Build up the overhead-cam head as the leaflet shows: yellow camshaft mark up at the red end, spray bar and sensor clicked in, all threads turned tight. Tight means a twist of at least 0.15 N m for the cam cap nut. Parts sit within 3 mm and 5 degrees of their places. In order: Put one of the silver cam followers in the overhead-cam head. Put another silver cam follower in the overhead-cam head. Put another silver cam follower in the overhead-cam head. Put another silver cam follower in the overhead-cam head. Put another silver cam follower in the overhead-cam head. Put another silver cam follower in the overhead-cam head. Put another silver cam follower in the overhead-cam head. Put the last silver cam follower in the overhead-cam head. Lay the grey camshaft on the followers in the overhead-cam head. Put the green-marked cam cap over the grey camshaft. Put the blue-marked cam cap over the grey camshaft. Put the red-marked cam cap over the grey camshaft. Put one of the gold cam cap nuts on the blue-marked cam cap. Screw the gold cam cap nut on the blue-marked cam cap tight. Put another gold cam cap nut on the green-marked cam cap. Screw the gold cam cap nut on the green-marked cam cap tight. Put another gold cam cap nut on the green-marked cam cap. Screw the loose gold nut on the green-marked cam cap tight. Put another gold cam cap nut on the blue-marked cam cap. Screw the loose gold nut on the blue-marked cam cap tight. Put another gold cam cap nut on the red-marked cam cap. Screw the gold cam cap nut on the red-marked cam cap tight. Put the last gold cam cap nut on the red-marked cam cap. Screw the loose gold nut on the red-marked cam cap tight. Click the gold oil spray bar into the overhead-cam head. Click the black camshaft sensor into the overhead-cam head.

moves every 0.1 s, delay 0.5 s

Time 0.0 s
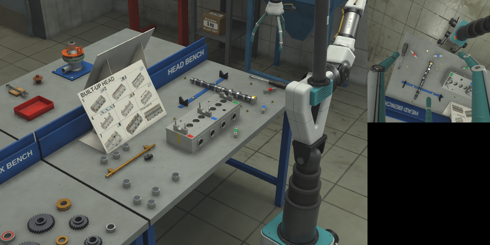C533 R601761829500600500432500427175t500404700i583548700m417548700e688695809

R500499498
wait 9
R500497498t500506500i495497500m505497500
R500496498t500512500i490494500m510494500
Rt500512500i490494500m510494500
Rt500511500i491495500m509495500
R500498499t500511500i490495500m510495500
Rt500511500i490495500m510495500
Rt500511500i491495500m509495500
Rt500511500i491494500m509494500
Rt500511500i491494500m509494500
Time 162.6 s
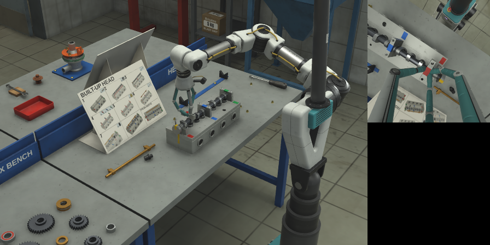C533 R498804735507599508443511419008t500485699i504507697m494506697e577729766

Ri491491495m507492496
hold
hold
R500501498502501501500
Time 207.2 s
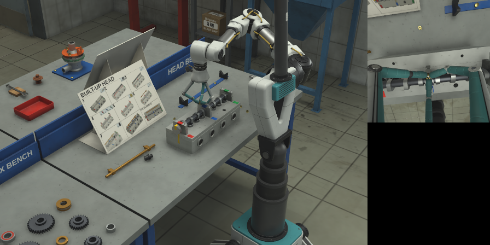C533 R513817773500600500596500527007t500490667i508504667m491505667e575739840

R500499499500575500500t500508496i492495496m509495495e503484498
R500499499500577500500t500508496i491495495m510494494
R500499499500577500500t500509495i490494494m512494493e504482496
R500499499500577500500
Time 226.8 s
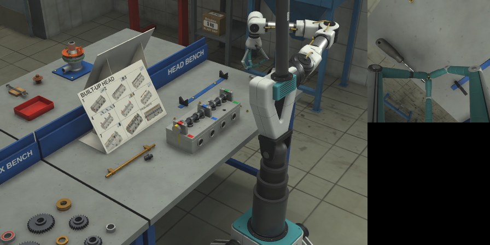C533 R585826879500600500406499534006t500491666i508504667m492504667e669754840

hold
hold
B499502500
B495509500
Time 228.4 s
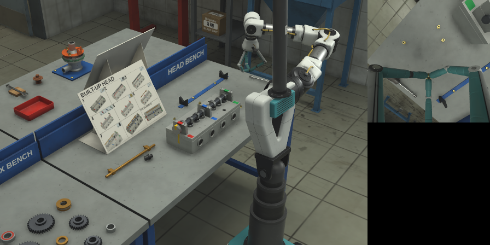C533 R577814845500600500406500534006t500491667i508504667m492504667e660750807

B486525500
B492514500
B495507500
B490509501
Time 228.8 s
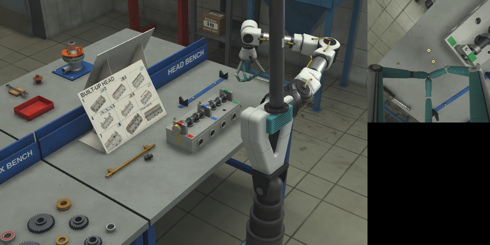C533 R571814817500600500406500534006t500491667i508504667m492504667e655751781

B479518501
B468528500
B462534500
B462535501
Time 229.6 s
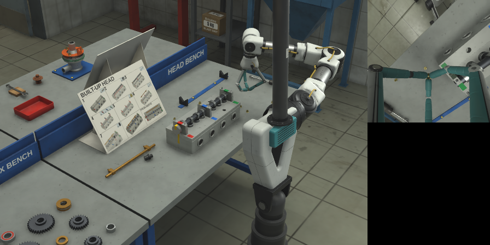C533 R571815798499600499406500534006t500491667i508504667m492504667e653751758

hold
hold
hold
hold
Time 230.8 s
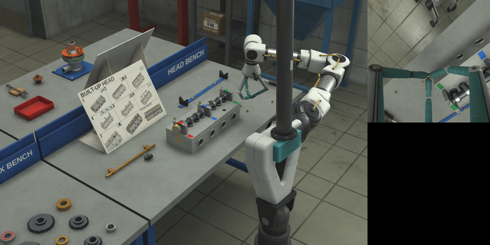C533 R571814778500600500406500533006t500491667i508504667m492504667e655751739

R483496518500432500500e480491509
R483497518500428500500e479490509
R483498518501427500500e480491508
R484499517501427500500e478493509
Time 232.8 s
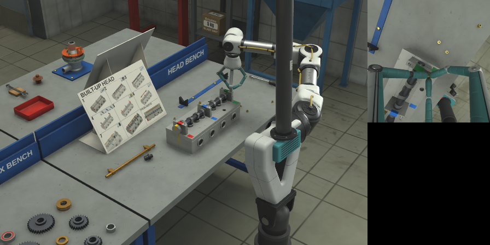C533 R552815800500600500579500439006t500491666i508504667m492505667e629744749

R499501498500485499500
R499502499500490500500
R500503499
R501503498
hold
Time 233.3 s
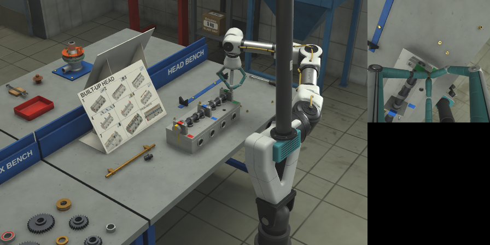C533 R552815800500600500582500443006t500491666i508504667m492505667e629744749

R500501498
hold
hold
hold
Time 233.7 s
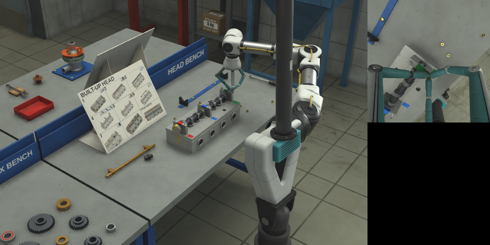C533 R552816800500600500588500453006t500491666i508504667m492505667e629745749

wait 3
R500499498500523500500t500507496i490495494m509494494e498498500
R500498498500546500500t500508496i490494494m510493494
R500498498500565500500i489494494
R500498498500571500500e498498500
R500498498500574500500
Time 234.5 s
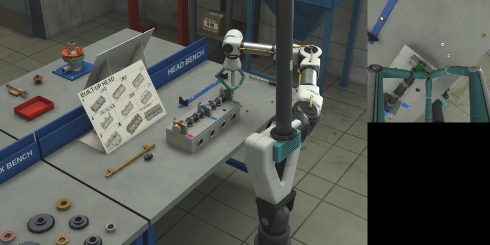C533 R552817800500600500588500453006t500491666i508504667m492505667e629745749

R500498498500574500500
R500498499500574500500e498498500
R500498499500574500500
R500498499500575500500e497495500
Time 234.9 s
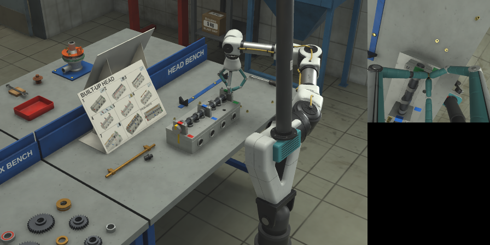C533 R552817800500600500571500430005t500491666i508504667m492505666e629745749

R500498499500575500500
R500498499500575499500
R500498499500575500500e498497500
R500498499500574500500
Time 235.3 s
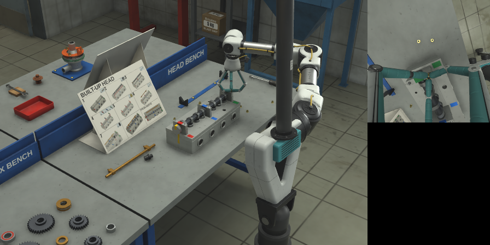C533 R552817800500600499498499400005t500491666i508504667m492505667e629744749

R501498499500574500500
R501498499500574500500e498497500
R501498499500575500500
R501498499500575500500
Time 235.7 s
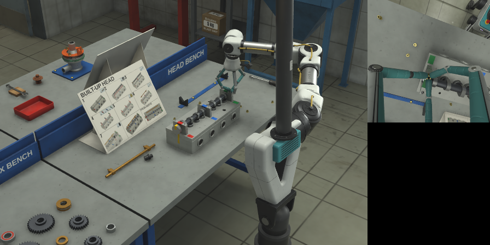C533 R551817800500600500418499443005t500491666i508504667m492505667e629743748

R501498499500575500500e497496500
R501498498500575500500
R501498498500575500500
R501499498500574500500e497497500
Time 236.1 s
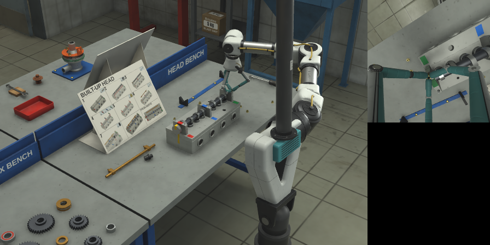C533 R551817800499600500402500521005t500491667i508504667m492505667e629742748

R501499498500574500500
R501498498500574500500e496495500
R501498498500575500500
R501498498500575500500e496495500
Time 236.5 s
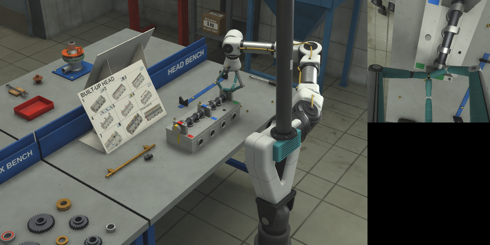C533 R551817800500600500450500587005t500491667i508504667m492504667e629740748

R501498498500575500500
R501498498501575500500e498495499
R501499498501571500500
R500498498501555500500
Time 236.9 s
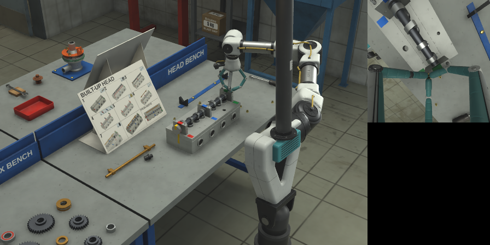C533 R551817800500600500530500595005t500491667i508504667m492504667e628739748

R500498498500536500500t500506497i491496495m508496496
Rt500502499i497499499m503498499
R500497498500503500500t500499500i501500500m499500500
R500497498500477501500t500499500e500500500
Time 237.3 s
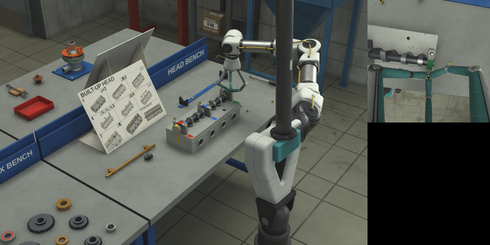C533 R552817800501600500591500542005t500491667i508504667m492504667e628737747

R500498498500452501500t500498500i502501500m498501500
R500498498500434500500t500498500i502501500
R500499498500426500500t500497499i503502499m498502499e499507502
R500498499500424500500
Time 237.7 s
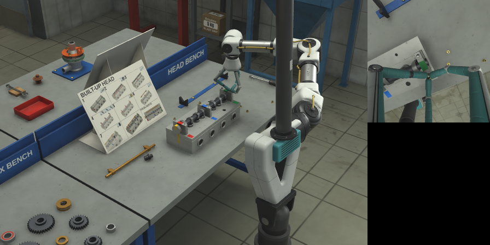C533 R552817800501600500600499493006t500491667i508504667m492504667e627737747

R501499499500423500500t500499500m499501500e500505501
R501498498500423500500
R501498498500422500500i500501501
R500498498500422500500e500505501
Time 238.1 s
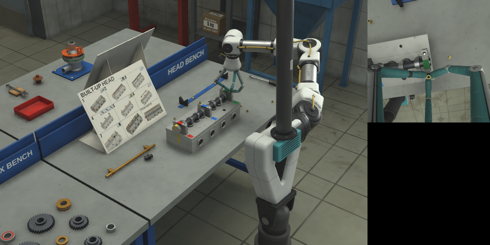C533 R552817800500600500598500522010t500488667i510505668m490505667e628737747

R500498499500422500500m499501500
R500498499500422500500
R500499498500422500500e499504501
R500499498500422500500
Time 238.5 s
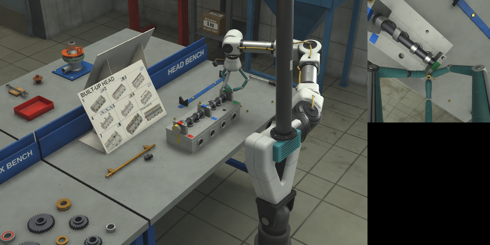C533 R552817800500600500538500592015t500486667i512507667m488507667e628739748

R500498498500422500500
R500498499500423500500e497504502
R500499499500423500500
R500499499500423500500e497501501
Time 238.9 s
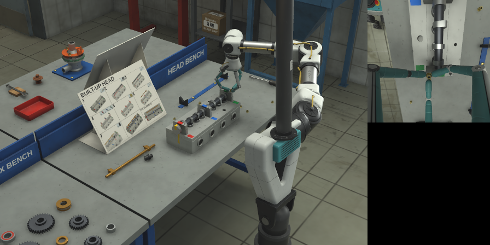C533 R552817800500600500454500589016t500486667i513507668m487507667e629741748

R500498498500422500500
R500498498500422500500
R500498498500422500500e498504501
R500499498500422500500
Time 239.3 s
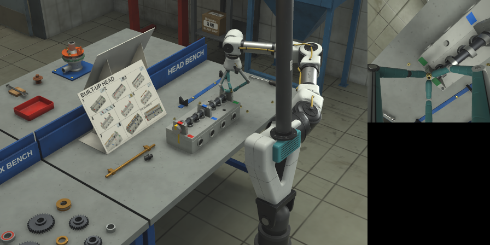C533 R552817800500600500403500523016t500486667i513507668m487507667e629742748

R500498499500422500500
R500498498501422500500e499503501
R500498498501426500500t500502501i497498500m502499501
R500499498500445500500t500504501i496497500m504498501
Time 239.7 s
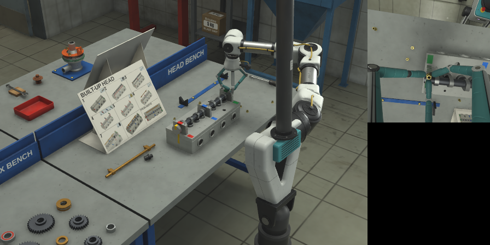C533 R552817800500600499420499441016t500486667i513507668m487507667e629742748

R500499498500468500500t500505500i496497500m504498500
Rt500506500i495497500m505497500
Rt500500499i499500500m505497500
Rt500502498i497498498m503498498
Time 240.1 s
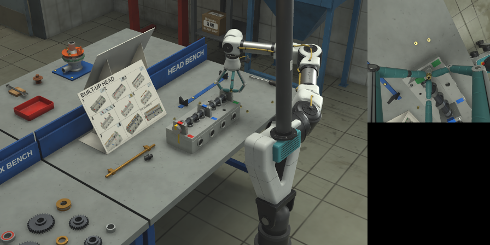C533 R552817800500600499493499400016t500486667i513507668m487507667e629744749

Rt500506495i493496494m506496494
Rt500510494i490494493m509495493
Rt500507496i492496495m507496495
hold
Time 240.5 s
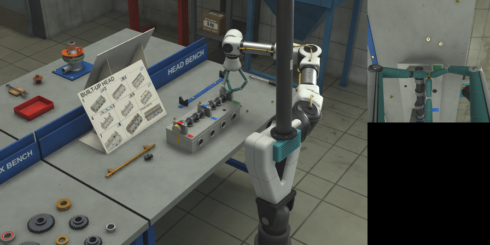C533 R552817800500600499539499408008t500490668i509505668m491506668e629744749

Ri492495496
R500496498i492495495m508496495
Rt500507496m508495495
hold
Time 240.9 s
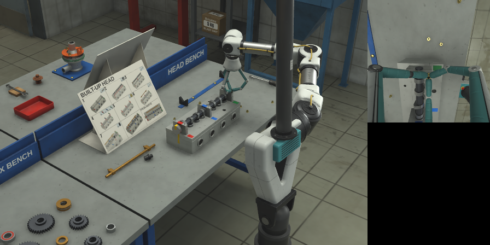C533 R552817800500600500541499409006t500491667i508504667m492505667e629744749

Rt500508496i491494494m509495494
Rt500509495i490494493m510494493
Ri489494493
hold
R500496498500512500500m511494493
R500496498500535500500e499498499
R500496498501557500500e498497500
R500496498501570500500e498496500
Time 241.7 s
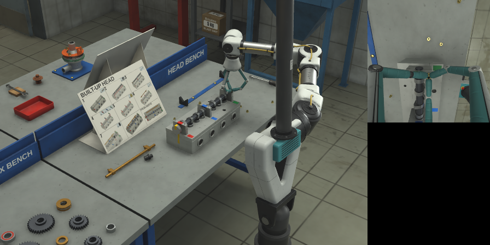C533 R552817800500600499541499409005t500491667i508504667m492505667e629744749

R500497498501575500500e499499500
R500497498500577500500
R500497498500577500500e498498500
R500497498500577500500
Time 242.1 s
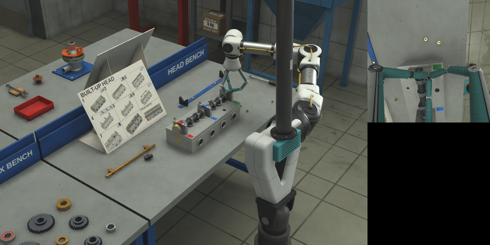C533 R552817800500600499529499404005t500491667i508505667m492505667e629744749

R500496498500577500500e499496499
R500497498500577500500e497496500
R500497498500578500500
R500497498500578500500
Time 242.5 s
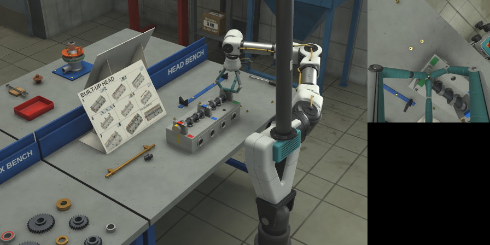C533 R552817800500600500452500412005t500491667i508505667m492505667e629743748

R500497498500577500500e498498500
R500497498500577500500
R500497498500577500500t500508496i489492493e497496500
R501497498500577500500
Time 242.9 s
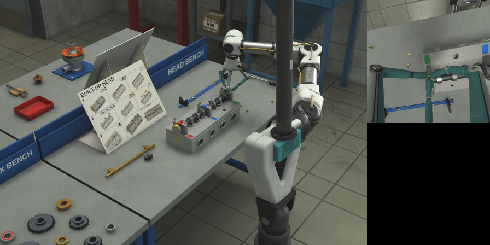C533 R551817800500600500401500490005t500492667i508505667m492505667e629742748

R501497498500577500500e497495500
R501497498500577500500
R501497498500578500500
R500497498500578500500e496496500
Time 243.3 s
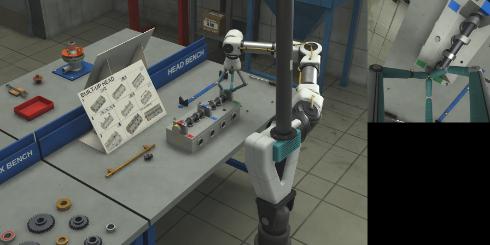C533 R551817800499600500427500569005t500492667i508505667m492505667e629741748

R500497498500578500500
R500497498500577500500e495494500
R501497498500577500500
R500497498500577500500e495494500
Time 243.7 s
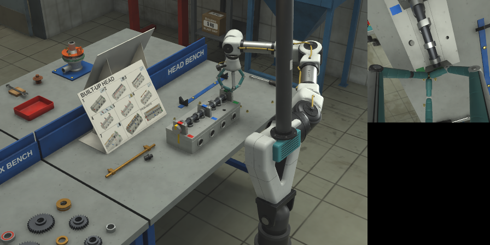C533 R551817800500600500504500600005t500491667i508504667m492505667e629740748

R500497498501567500500
R500497498501548500500
R500497498500527500500t500504498i494496497m506497497
R500497498500511500500t500499500i500499500m501500500
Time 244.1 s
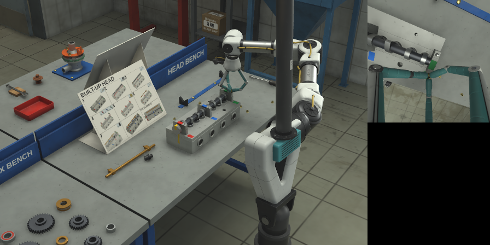C533 R551817800500600500579500561005t500491667i508504667m492505667e628738748

R500497498500490500500i501500500m499500500
R500497498500464500500t500498500i501501500m498501500e499504501
R501498498500442500500t500498499i502501499m498501499
R501498498500429500500t500497499i502501499m498501499e501506501
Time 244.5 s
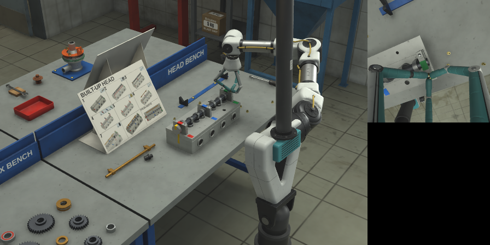C533 R551817800500600500600500497005t500491667i508504667m492505667e628737747

R500499498500424500500t500497500i503502500m498501500
R500498498500423500500i502501500e500505501
R500499498500423500500i501501500m499501500
R501499499500423500500e500505501
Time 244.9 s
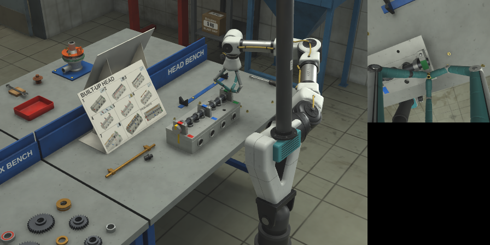C533 R551817800500600500600500505009t500489668i510505668m491506668e628737747

R501499499500422500500
R500498499500422500500e499504501
R500498498500422500500
R500498498500422500500e499504501
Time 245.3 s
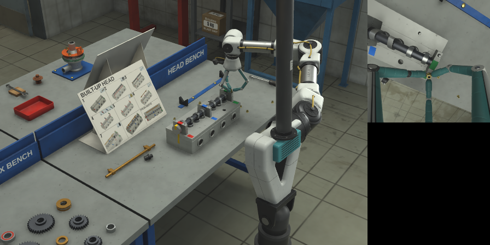C533 R551817800500600500557500582015t500486667i512507668m488507667e628738748

R500499498500422500500
R500498499500422500500e498503501
R500498499500422500500
R500498498500422500500
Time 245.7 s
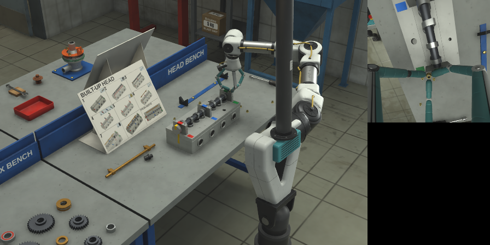C533 R552817800500600500475500597016t500486667i512507668m488507667e629740748

R500498498500423500500e498503501
R500499498500423500500
R500498499500423500500
R500498498500422500500e498504501
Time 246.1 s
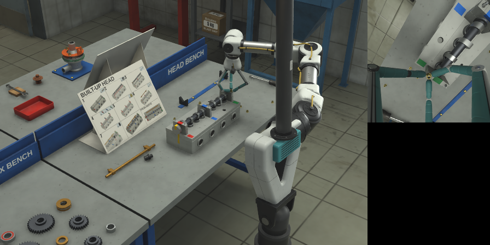C533 R552817800500600500415500553016t500486667i512507668m488507667e629741748

R500499499500422500500
R500499498500422500500e498503501
R500498498500422500500
R500498498500422500500e498503501
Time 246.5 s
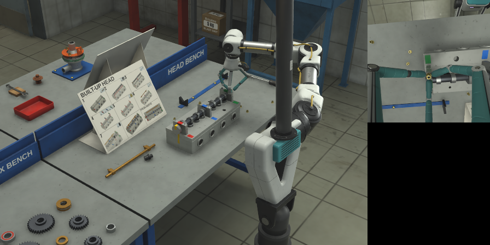C533 R552817800500600499409500459016t500486667i512507668m488507667e629742748

R500498498500435500500t500505500i495498500m504497500
R500499499500457500500
R500498499501478501500t500505500i496497500m504497500
Rt500499500i499499500m501500500
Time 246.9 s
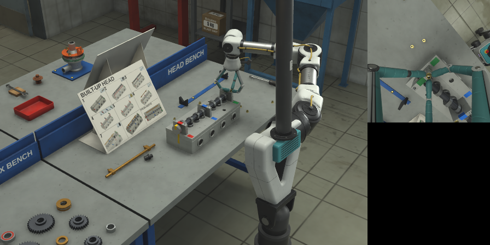C533 R552817800500600499472499404016t500486667i512507668m488507667e628743749

Rt500503498i496497497m504498498
R500499498500499500500t500507495i492495494m508495494
Rt500510494i489494493m511493493
hold
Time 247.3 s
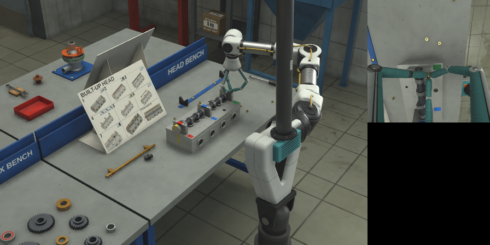C533 R552817800501600499534499406009t500489668i509506668m491505667e628744749

R500499498500504500500
R500499498500524500500
R500499498500547500500e498498500
R500499498500565500500
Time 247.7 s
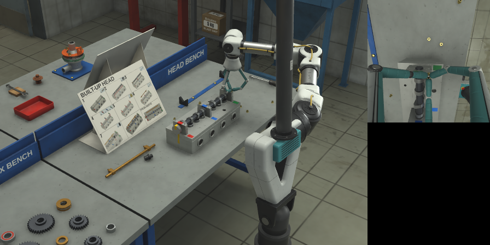C533 R552817800500600500542500409005t500492666i508505667m492505667e629744749

R500499499500573500500e497495500
R500499499500576500500
R501499499500577500500
R501499498500578500500e499498500
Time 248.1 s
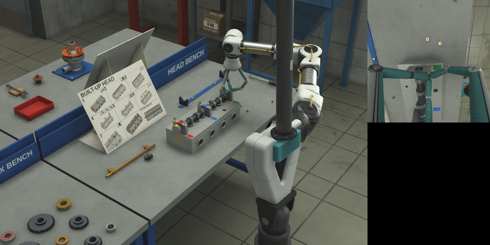C533 R551817800500600500530500404004t500493664i507505667m492504667e629744749

R501499498500578500500
R501499498500577500500
R501499498500577500500e498497500
R501499498500577500500
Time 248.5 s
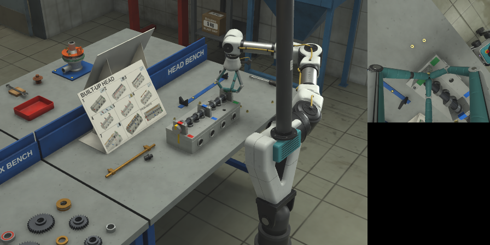C533 R551817800500600500462500408004t500493664i507505667m492504667e629743748

R501499498500577500500
R501499498500577500500e498497500
R501499498500577500500
R501499498500578500500e498494499
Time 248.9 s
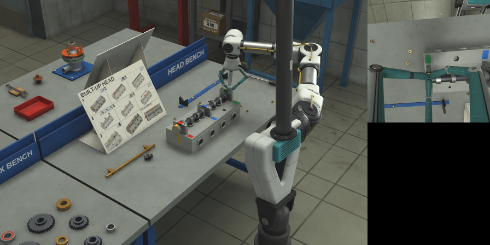C533 R551817800500600500402500479004t500493664i507505667m492504667e629742748

R501499498500578500500
R501499498500578500500
R501499498501577500500e500498499
R501499498501577500500
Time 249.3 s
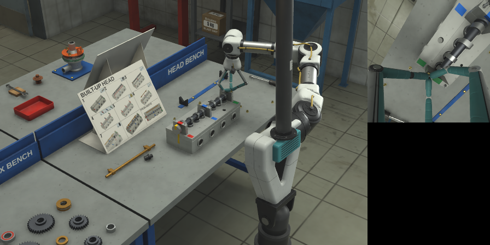C533 R551817800500600500420500560004t500493664i507505667m492505667e629741748

R501499498501577500500e499496499
R501499498500577500500
R501499498500577500500e497494499
R500499498500577500500
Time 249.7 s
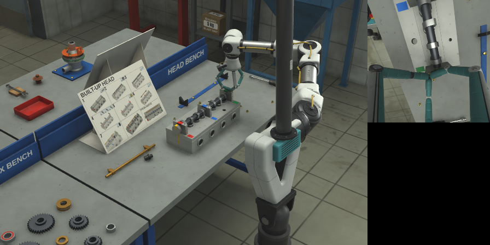C533 R551817800500600500494500600004t500493665i508505667m492505667e628740748

R500499498501574500500
R500499498501558500500
R500499498501538500500t500504498i493495495m508496495
Rt500501499i497498498m503498498
